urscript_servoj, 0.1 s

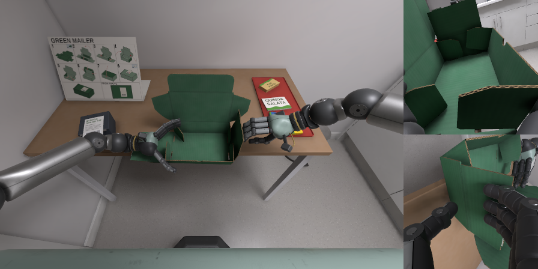R joints 94 71 -108 114 -35 25 54, 490 -174 923, 10 76 -64, 2 65 76, 34, tips 0 -27 145, 23 25 146, 0 25 147, -23 25 146. L joints 40 53 -67 90 -27 52 107, 492 89 871, -2 -100 -4, -94 3 -33, 126, tips 0 96 130, 23 -92 135, 0 -91 136, -23 -93 134. Torso joints 687. Base. Head 0 52. Camera 127 -1 1406, 61 0 -79, 0 -100 0
servoj([1.6351, 1.2377, -1.8844, 1.9964, -0.6177, 0.4448, 0.9477]) # right
rq_move(186) # right
set_thumb([0.000, -0.027, 0.145]) # right
set_index([0.023, 0.025, 0.146]) # right
set_middle([0.000, 0.025, 0.147]) # right
set_ring([-0.023, 0.025, 0.146]) # right
servoj([0.7016, 0.9286, -1.1632, 1.5643, -0.4791, 0.9137, 1.8717]) # left
rq_move(0) # left
set_thumb([0.000, 0.096, 0.130]) # left
set_index([0.023, -0.092, 0.135]) # left
set_middle([0.000, -0.091, 0.136]) # left
set_ring([-0.023, -0.093, 0.134]) # left
set_torso([0.687])
set_base([0.000, 0.000, 0.0000])
set_head([-0.0026, 0.9087])

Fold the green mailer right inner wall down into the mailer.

servoj([1.6437, 1.2248, -1.8954, 1.9991, -0.6070, 0.4360, 0.9619]) # right
set_index([0.023, 0.027, 0.147]) # right
servoj([0.6954, 0.9174, -1.1668, 1.5409, -0.4873, 0.9218, 1.8897]) # left
set_thumb([0.000, 0.096, 0.131]) # left
set_index([0.023, -0.081, 0.142]) # left
set_middle([0.000, -0.079, 0.144]) # left
set_ring([-0.023, -0.081, 0.143]) # left
set_base([0.000, 0.000, -0.0004])
